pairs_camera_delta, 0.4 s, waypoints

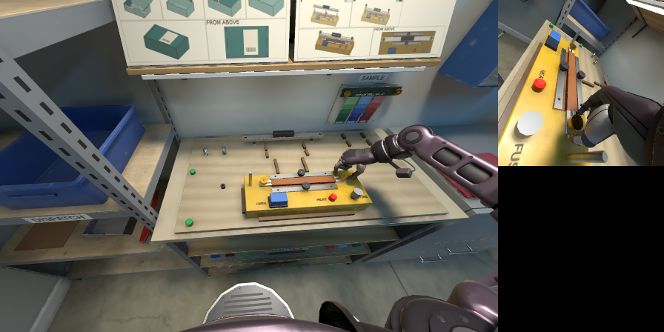R 317 30 559, 0 66 76, -90 -32 28, 19, tips 13 17 104, 13 61 105, 5 37 62, -8 33 55, -18 33 50. Base. Camera 546, 0 -66 -75

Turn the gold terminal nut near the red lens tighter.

position x=+1 y=+0 z=+1 rotation rx=+0.0 ry=-6.0 rz=-7.5 grip=+1 thumb thumb_x=+0 thumb_y=+0 thumb_z=+0 index index_x=+0 index_y=+1 index_z=-1 middle middle_x=+0 middle_y=+0 middle_z=+0 ring ring_x=+0 ring_y=+0 ring_z=+0 little little_x=+0 little_y=+0 little_z=+0 | base forward=+0 left=+0 turn_left=+0.0
